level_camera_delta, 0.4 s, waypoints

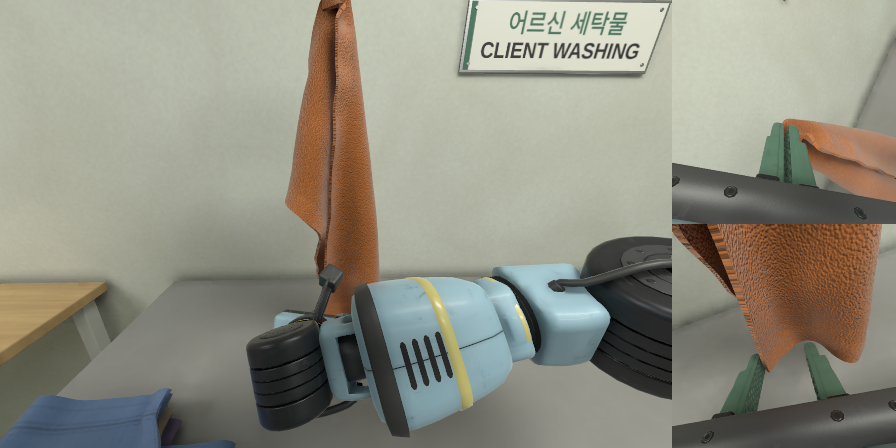R -11 306 357, 16 46 87, 98 0 -18, 43. L -1 -172 377, 29 40 87, 21 86 -46, 3. Base. Head 0 20. Camera 418, 0 34 94, 100 0 0

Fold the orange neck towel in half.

R498500501500500500490 L500500500500500500497 B500500500 E501501
